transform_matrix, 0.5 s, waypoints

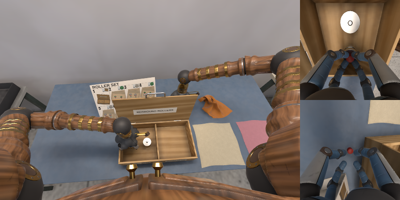R 517 -237 77, -26 1 -97, -68 71 18, 40, tips 0 -29 179, 30 0 179, 0 30 178, -29 0 179. L 308 105 90, -1 0 -100, -71 -71 0, 19, tips 0 19 178, 19 1 179, 0 -20 178, -20 0 178. Base. Camera 105 -5 923, 51 -4 -86, -7 -100 0
right matrix: -0.690 -0.678 -0.256 0.517 -0.702 0.712 0.006 -0.237 0.178 0.184 -0.967 0.077; gripper: 0.040; thumb: 0.000 -0.029 0.179; index: 0.030 0.000 0.179; middle: 0.000 0.030 0.178; ring: -0.029 0.000 0.179
left matrix: 0.706 -0.708 -0.008 0.308 -0.708 -0.706 0.003 0.105 -0.008 0.004 -1.000 0.090; gripper: 0.019; thumb: 0.000 0.019 0.178; index: 0.019 0.001 0.179; middle: 0.000 -0.020 0.178; ring: -0.020 0.000 0.178
base: 0.000 0.000 0.000

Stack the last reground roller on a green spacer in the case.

right matrix: -0.690 -0.678 -0.256 0.517 -0.702 0.712 0.006 -0.237 0.178 0.183 -0.967 0.077; gripper: 0.039; index: 0.029 0.000 0.179
left matrix: 0.706 -0.708 -0.009 0.308 -0.708 -0.707 0.004 0.105 -0.009 0.003 -1.000 0.090; gripper: 0.026; thumb: 0.000 0.023 0.179; index: 0.023 0.001 0.178; middle: 0.000 -0.024 0.178; ring: -0.024 0.000 0.178
